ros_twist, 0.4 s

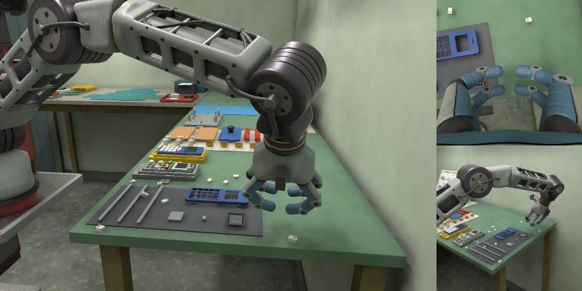R 1019 -158 876, 6 46 -89, 99 -15 0, 16, tips 18 -16 130, 18 16 130, -18 16 131, -18 -16 131. Base. Camera 964 -663 1141, -11 95 -31, 99 12 0

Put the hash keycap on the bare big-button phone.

twist: {linear: {x: 0.051, y: -0.034, z: -0.043}, angular: {x: 0.02, y: -0.02, z: -0.54}}
gripper: {position: 0.016}
thumb: {thumb_x: 0.000, thumb_y: 0.000, thumb_z: 0.000}
index: {index_x: 0.000, index_y: 0.000, index_z: 0.000}
middle: {middle_x: 0.000, middle_y: 0.000, middle_z: 0.000}
ring: {ring_x: 0.000, ring_y: 0.000, ring_z: 0.000}
cmd_vel: {linear: {x: 0.000, y: 0.000}, angular: {z: 0.000}}
